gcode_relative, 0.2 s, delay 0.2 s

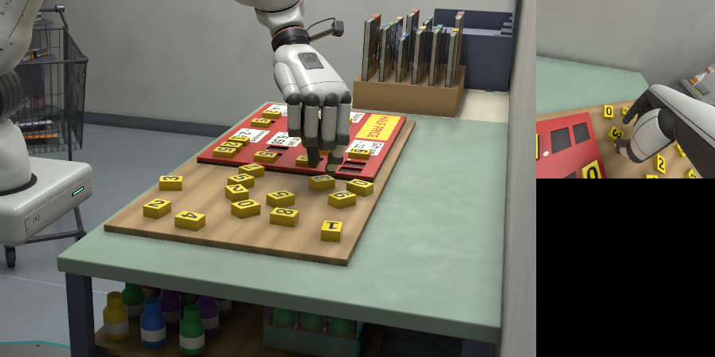R 716 -7 925, 3 -2 -100, 64 -77 4, 21, tips 21 37 176, 21 97 178, 9 62 105, -14 57 94, -30 56 85. Base. Camera 950 -1244 1319, -24 91 -33, 96 26 2

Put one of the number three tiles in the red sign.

G91 G1 X0.2 Y-0.6 Z-4.0 A0.0 B0.0 C0.0 S21.1
